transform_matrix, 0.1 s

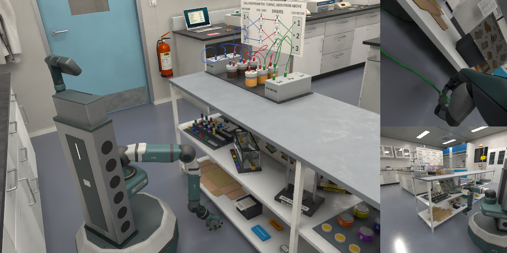R 359 -361 40, -11 -15 -98, 80 -60 0, 2, tips 18 34 106, 19 58 108, 6 45 63. Base. Camera -797 -1131 1437, 71 55 -44, 58 -81 -8
matrix: 0.594 0.797 -0.110 0.359 0.783 -0.604 -0.147 -0.361 -0.184 0.001 -0.983 0.040; gripper: 0.002; thumb: 0.018 0.034 0.106; index: 0.019 0.058 0.108; middle: 0.006 0.045 0.063
base: 0.000 0.000 0.000

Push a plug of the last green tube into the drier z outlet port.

matrix: 0.627 0.770 -0.117 0.331 0.757 -0.638 -0.142 -0.358 -0.184 0.001 -0.983 0.073; gripper: 0.000; thumb: 0.018 0.040 0.104; index: 0.019 0.052 0.104
